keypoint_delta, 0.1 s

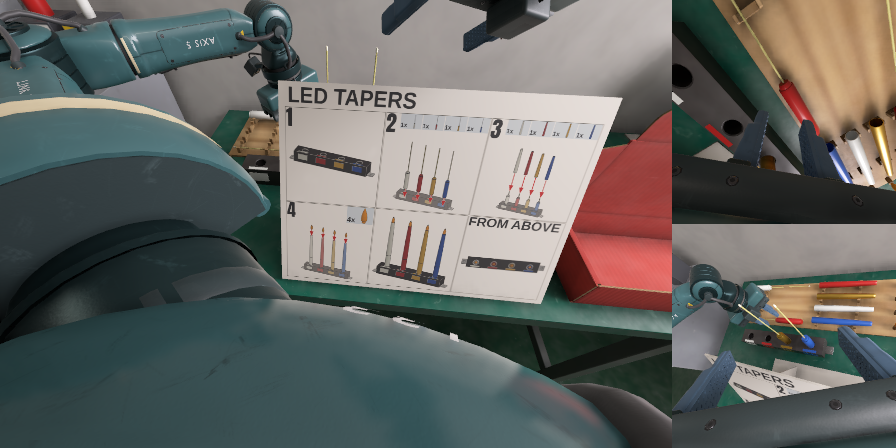R 114 110 371, -40 64 65, 92 25 31, 110. L -71 351 528, 17 98 7, 75 -18 63, 34. Base. Head 46 52. Camera 431, 0 78 62, 100 0 0

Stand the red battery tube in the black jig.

R500500500 L500503510502500493517496478
